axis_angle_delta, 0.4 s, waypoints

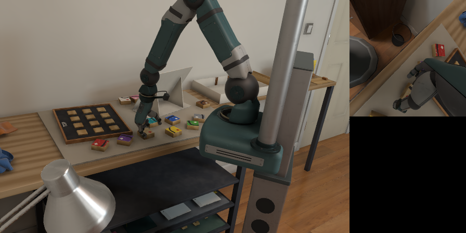R 409 -65 72, -28 -50 -82, 50 65 -57, 45, tips 15 6 125, 15 87 125, 6 44 74. Base. Camera -82 1109 708, 29 -86 -41, -93 -35 8

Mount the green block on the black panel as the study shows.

position: -5.2 -8.1 0.0; rotation: 0.21 0.54 0.81 26.1; gripper: 4.5; thumb: 0.0 -0.1 0.0; index: 0.0 0.1 0.0; middle: 0.0 0.0 -0.1
base: 0.0 0.0 0.0
